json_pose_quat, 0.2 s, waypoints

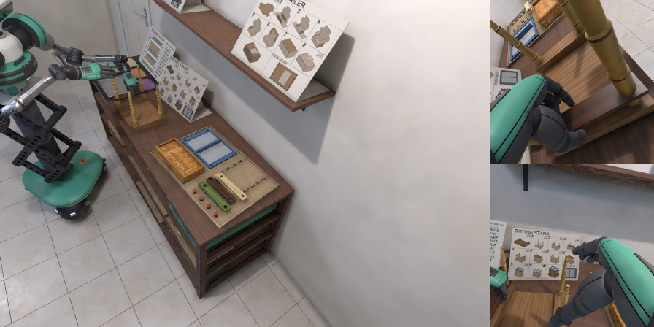R 530 -55 393, 10 64 -77, 84 36 41, 96, tips 15 -12 123, 21 106 124, 4 106 125, -13 107 122, -28 104 102. L 521 259 86, -2 -2 -100, -68 74 0, 26, tips 14 -19 124, 15 -74 125, 6 -45 64, -10 -42 57, -22 -42 52. Base. Camera 1219 -1321 1191, 6 69 -72, 99 4 12
{"right": {"position": [0.530, -0.055, 0.393], "rotation": [0.120, -0.467, -0.815, -0.321], "gripper": 0.096, "thumb": [0.015, -0.012, 0.123], "index": [0.021, 0.106, 0.124], "middle": [0.004, 0.106, 0.125], "ring": [-0.013, 0.107, 0.122], "little": [-0.028, 0.104, 0.102]}, "left": {"position": [0.521, 0.259, 0.086], "rotation": [0.015, 0.362, -0.932, 0.005], "gripper": 0.026, "thumb": [0.014, -0.019, 0.124], "index": [0.015, -0.074, 0.125], "middle": [0.006, -0.045, 0.064], "ring": [-0.010, -0.042, 0.057], "little": [-0.022, -0.042, 0.052]}, "base": [0.000, 0.000, 0.000]}

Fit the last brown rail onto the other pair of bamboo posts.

{"left": {"thumb": [0.015, -0.018, 0.124], "index": [0.015, -0.075, 0.125], "middle": [0.006, -0.043, 0.072], "ring": [-0.010, -0.041, 0.061], "little": [-0.022, -0.041, 0.056]}}
